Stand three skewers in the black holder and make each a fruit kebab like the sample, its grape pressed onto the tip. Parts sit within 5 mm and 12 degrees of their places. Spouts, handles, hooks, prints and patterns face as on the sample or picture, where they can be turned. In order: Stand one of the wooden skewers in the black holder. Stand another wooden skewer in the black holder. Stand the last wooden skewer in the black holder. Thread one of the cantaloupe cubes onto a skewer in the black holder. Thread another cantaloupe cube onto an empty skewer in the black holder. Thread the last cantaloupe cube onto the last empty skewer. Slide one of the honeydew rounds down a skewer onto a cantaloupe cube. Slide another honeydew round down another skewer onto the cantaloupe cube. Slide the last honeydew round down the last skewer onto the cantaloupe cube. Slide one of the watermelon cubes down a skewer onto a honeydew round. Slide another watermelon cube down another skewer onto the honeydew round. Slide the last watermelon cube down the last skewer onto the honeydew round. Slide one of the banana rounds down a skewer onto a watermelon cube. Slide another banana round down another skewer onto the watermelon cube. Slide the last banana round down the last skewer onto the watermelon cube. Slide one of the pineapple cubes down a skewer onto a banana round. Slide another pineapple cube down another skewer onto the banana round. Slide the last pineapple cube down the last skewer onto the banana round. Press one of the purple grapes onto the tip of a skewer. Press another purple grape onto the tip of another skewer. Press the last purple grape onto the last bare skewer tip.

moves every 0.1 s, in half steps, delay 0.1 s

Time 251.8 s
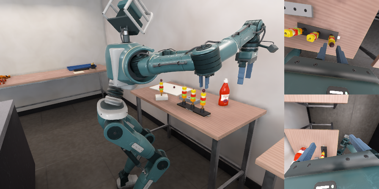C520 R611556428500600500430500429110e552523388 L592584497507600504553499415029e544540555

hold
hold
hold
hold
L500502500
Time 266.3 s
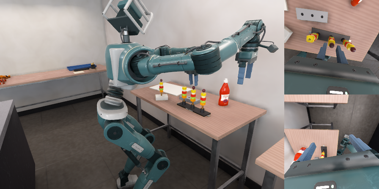C520 R611556428500600500430500429110e552523388 L581584515510599505553499415031e540536578

hold
L500500500
hold
hold
L500500500500500500469
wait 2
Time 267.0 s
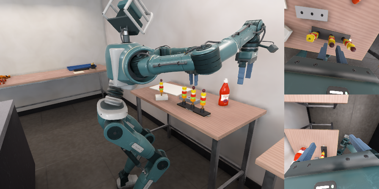C520 R611556428500600500430500429110e552523388 L581584515508600503553499415024e540536578

hold
hold
hold
hold
L500504500
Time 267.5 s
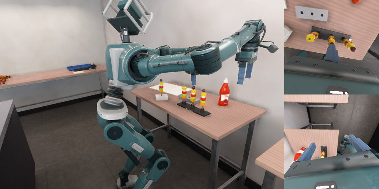C520 R611556428500600500430500429110e552523388 L581584515508600503553499415000e540536578

L500508500
L500512500
L498516499
L497520501
L497530503
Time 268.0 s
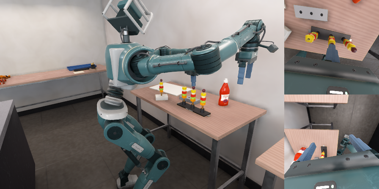C520 R610556428500600500430500429110e552523388 L581586515508600503553498415000e540537578

L497540503
L497548503
L496550505
L497552508
L497552508
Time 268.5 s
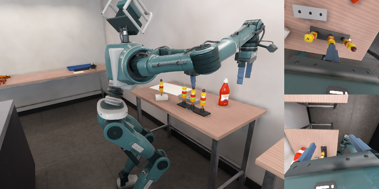C520 R610556427500600500430500429110e552523388 L581586514511599502553496415000e539537579

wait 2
L498538506
L500524506
L503510503
L502498501
L500492500
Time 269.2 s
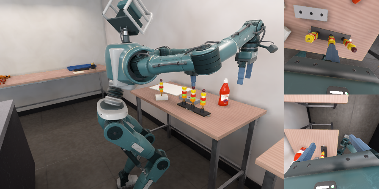C520 R610556428500600500430500429110e552523388 L581586515509600503553498415000e539537578

L499484502
L497476514
L491472531500500500530
L484476558503500499500
L476486581503502497500
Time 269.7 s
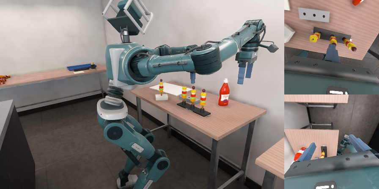C520 R611556428500600500430500429110e552523388 L580581518508600503553499415001e538535581

L472502594502502494500
L470516598504502495500
L468528597505502493500
L469532595505502493500
L471536596505502491500
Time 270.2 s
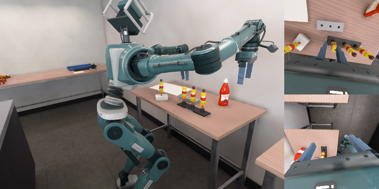C520 R611556428499600500430500429110e552523388 L573582543514599506551498414030e525536603

L472538594507502492500
L471538596507502492500
L471536596505502491500
L471534596505502491500e412504548
L471532596505502491500e407500542
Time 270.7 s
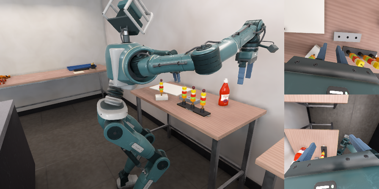C520 R611556428499600500430500429110e552523388 L564592570522597511549499413030e503540621

L471530596505502491500e405500535
L467532594505502491500
L463532593505502491500
L458534589505502491500
L455538586505502491500
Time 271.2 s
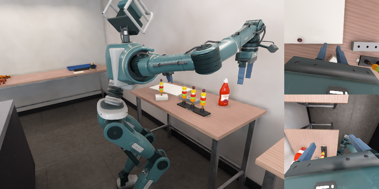C520 R611556428499600500430500429110e552523388 L555601596531594516548499412030e476540629

L452542583505502493500
L452544578504502495500
L454544573502502494500
L460540560
L467534546501500498500
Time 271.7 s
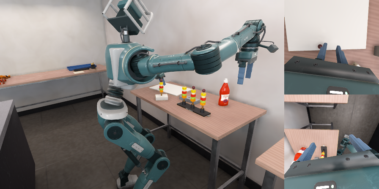C520 R611556428499600500430500429110e552523388 L542613619537591518546499411030e454538629

L483522526
L492512512
L497506503
hold
hold
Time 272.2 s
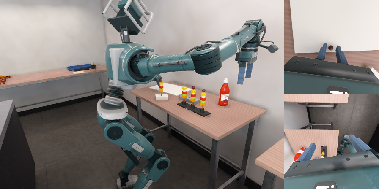C520 R611556428499600500430500429110e552523388 L537618625538590519546499411030e449537628

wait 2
L502504501
L502510501
L500520500
L498528499
L500524500
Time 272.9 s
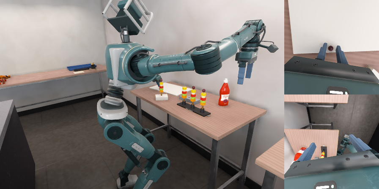C520 R611556428500600500430500429110e552523388 L537620626538591519546499411030e450538629

L500514500
L500506500
hold
hold
L500500500500500500497
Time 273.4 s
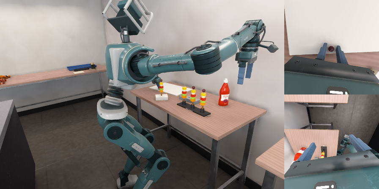C520 R611556428500600500430500429110e552523388 L537624625538591519546499411030e452539629

L500500500500500500496
hold
L500500500500500500497
hold
L500500500500500500497
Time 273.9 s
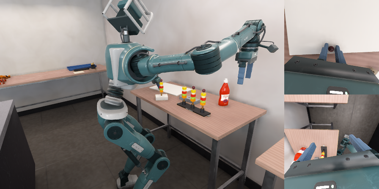C520 R611556428500600500430500429110e552523388 L537624625538591519546499411023e452539629

hold
L500500500500500500497
hold
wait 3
L500496500
L500488500
